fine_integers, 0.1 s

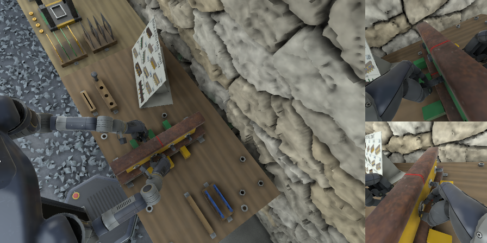R 457 -38 89, 0 71 -71, 100 1 0, 10, tips 15 29 124, 15 65 126, 6 43 74, -10 40 66, -21 39 60. L 453 79 88, 6 -32 -95, -100 -2 -6, 1, tips 16 -36 124, 16 -61 125, 7 -45 63, -10 -43 56, -22 -42 51. Base. Camera 321 -341 1286, 27 30 -91, 83 -55 7
45658,-3811,8861,-17527,-17626,-7285,1029,1477,2853,12448,1495,6461,12559,644,4303,7397,-1004,3990,6614,-2109,3870,5979,45291,7910,8834,20855,-20601,4042,149,1593,-3640,12357,1550,-6099,12480,675,-4479,6291,-998,-4302,5566,-2198,-4182,5097,0,0,0

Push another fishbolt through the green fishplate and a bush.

45631,-3741,8839,-17520,-17634,-7281,1015,1581,2859,12483,1431,6421,12535,637,4311,7417,-1010,4002,6632,-2074,3862,5968,45218,6740,8791,20738,-20472,4154,0,2221,-7368,10250,2489,-2129,9999,672,-4487,6293,-1008,-4328,5542,-2144,-4143,5097,9,8,-2
